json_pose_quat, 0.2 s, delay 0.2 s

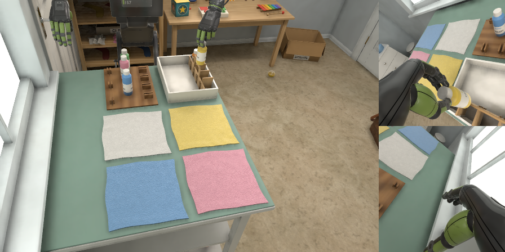R 500 -297 1062, 0 0 -100, 100 0 0, 96, tips 15 -12 123, 21 106 124, 4 106 125, -13 107 122, -28 104 102. L 557 263 1047, 0 0 -100, -82 57 0, 19, tips 15 -29 124, 25 -62 125, 6 -63 125, -10 -42 56, -22 -42 50. Base. Camera 1691 -54 1682, -69 18 -70, 18 98 7
{"right": {"position": [0.500, -0.297, 1.062], "rotation": [0.001, -0.707, -0.707, 0.000], "gripper": 0.096, "thumb": [0.015, -0.012, 0.123], "index": [0.021, 0.106, 0.124], "middle": [0.004, 0.106, 0.125], "ring": [-0.013, 0.107, 0.122], "little": [-0.028, 0.104, 0.102]}, "left": {"position": [0.557, 0.263, 1.047], "rotation": [0.001, -0.462, 0.887, -0.001], "gripper": 0.019, "thumb": [0.015, -0.029, 0.124], "index": [0.025, -0.062, 0.125], "middle": [0.006, -0.063, 0.125], "ring": [-0.010, -0.042, 0.056], "little": [-0.022, -0.042, 0.050]}, "base": [0.000, 0.000, 0.000]}

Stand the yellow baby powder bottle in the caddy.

{"right": {"rotation": [0.002, -0.707, -0.707, 0.000]}, "left": {"position": [0.556, 0.296, 1.043], "rotation": [0.001, -0.462, 0.887, 0.000], "gripper": 0.004, "thumb": [0.017, -0.048, 0.118], "index": [0.022, -0.051, 0.121], "middle": [0.006, -0.052, 0.121], "ring": [-0.010, -0.041, 0.057], "little": [-0.021, -0.041, 0.051]}}
